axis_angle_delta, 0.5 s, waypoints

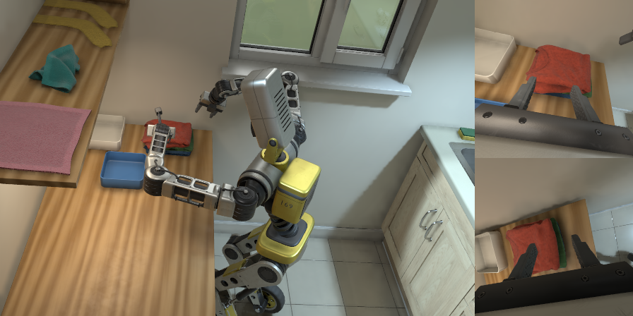R 493 -318 961, 44 -16 -88, -82 -47 -33, 61. L 574 -91 956, 43 -68 -59, -86 -51 -5, 61. Base. Camera -294 1294 2226, 26 -72 -64, -88 -45 14

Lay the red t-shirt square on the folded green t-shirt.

right position: -1.5 0.1 0.8; rotation: 0.69 -0.09 0.72 0.5; gripper: 7.6
left position: 4.8 5.5 0.8; rotation: -0.79 0.61 -0.07 7.2; gripper: 7.6
base: 0.0 0.0 0.0
